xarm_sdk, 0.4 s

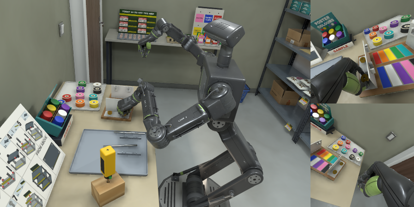R 449 -326 1121, -1 1 -100, 100 1 -1, 0, tips 14 38 123, 19 49 125, 7 44 69, -10 41 61, -21 40 55. L 504 12 888, 7 -23 -97, -96 -27 0, 9, tips 19 -30 124, 17 -64 125, 6 -44 65, -9 -40 58, -21 -40 52. Base. Camera 303 1178 1652, 2 -87 -50, -99 -8 9
right.set_servo_cartesian([448.8, -325.5, 1121.2, -179.4, -0.4, 90.5])
right.set_gripper_position(0)
right.move_thumb(14.1, 38.2, 122.9)
right.move_index(18.8, 49.1, 125.0)
right.move_middle(6.5, 43.9, 68.6)
right.move_ring(-9.6, 41.4, 61.0)
right.move_little(-20.9, 39.7, 55.2)
left.set_servo_cartesian([503.9, 11.8, 888.0, 180.0, -13.9, -74.1])
left.set_gripper_position(83)
left.move_thumb(19.2, -29.6, 124.5)
left.move_index(17.0, -64.1, 125.0)
left.move_middle(6.5, -43.8, 64.6)
left.move_ring(-9.5, -40.4, 57.5)
left.move_little(-20.9, -39.7, 52.4)
base.move(0.0, 0.0, 0.0)

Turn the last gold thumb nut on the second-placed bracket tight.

right.set_servo_cartesian([449.2, -326.0, 1120.8, -179.4, -0.4, 90.5])
right.move_thumb(15.0, 41.7, 122.4)
right.move_index(18.4, 50.6, 124.8)
right.move_middle(6.5, 43.9, 68.5)
right.move_ring(-9.7, 40.9, 61.5)
right.move_little(-21.1, 39.6, 55.5)
left.set_servo_cartesian([505.4, 11.7, 889.8, 180.0, -14.0, -90.1])
left.set_gripper_position(0)
left.move_thumb(18.2, -62.6, 110.4)
left.move_index(20.3, -34.6, 111.3)
left.move_middle(6.5, -44.8, 62.6)
left.move_ring(-9.6, -40.8, 56.8)
left.move_little(-20.4, -39.9, 52.3)
base.move(-0.1, 0.0, 0.0)
